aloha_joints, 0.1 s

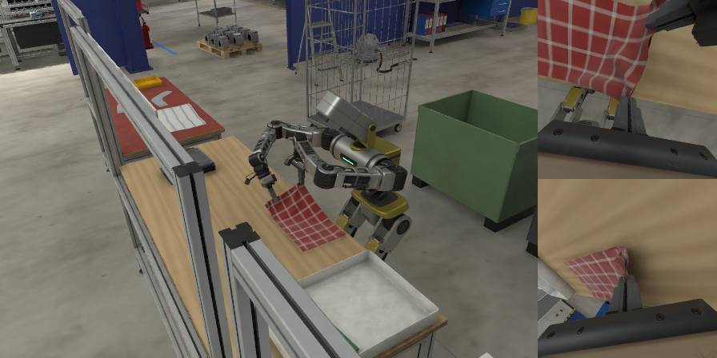R joints 94 59 -98 105 -60 70 50, 401 -170 873, -15 51 -85, -22 -85 -47, 3. L joints 101 -14 -83 92 -79 94 -75, 267 -148 941, 0 0 -100, -1 -100 0, 2. Torso joints 314. Base. Camera 1164 1312 1977, -38 -77 -51, -88 48 -6
[1.763, -0.238, -1.442, 1.597, -1.382, 1.646, -1.301, 0.02, 1.639, 1.034, -1.714, 1.840, -1.046, 1.228, 0.875, 0.02, 0.314, 0.000, 0.000, 0.000]

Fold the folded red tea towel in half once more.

[1.763, -0.222, -1.439, 1.625, -1.379, 1.647, -1.293, 0.04, 1.686, 1.004, -1.712, 1.881, -1.113, 1.244, 0.941, 0.00, 0.315, 0.000, 0.000, 0.000]
